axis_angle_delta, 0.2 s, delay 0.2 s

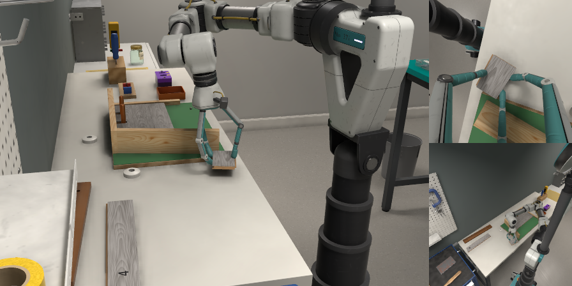R 312 -172 43, -14 6 -99, 91 -38 -15, 52, tips 0 -41 199, 21 18 198, -22 18 197. Base. Camera 783 961 614, -35 -85 -40, -93 37 1

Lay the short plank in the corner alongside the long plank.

position: -0.1 -0.8 6.4; rotation: 0.02 0.00 -1.00 2.6; gripper: 3.8; thumb: 0.0 1.5 -0.2; index: -0.6 -1.0 -0.2; middle: 0.6 -0.9 -0.2
